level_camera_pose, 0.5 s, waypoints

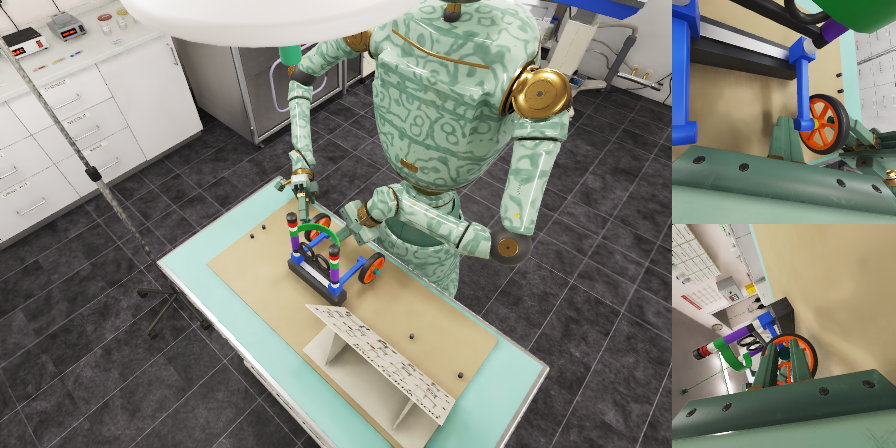R -114 893 729, 5 24 -97, 15 96 24, 17. L -20 886 647, -67 75 -2, -48 -41 78, 0. Base. Camera 958, -2 78 62, 100 2 0
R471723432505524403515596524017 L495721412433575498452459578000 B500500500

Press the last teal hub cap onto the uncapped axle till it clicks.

R474723431504522402521595522000 L495722412433575498452459578000
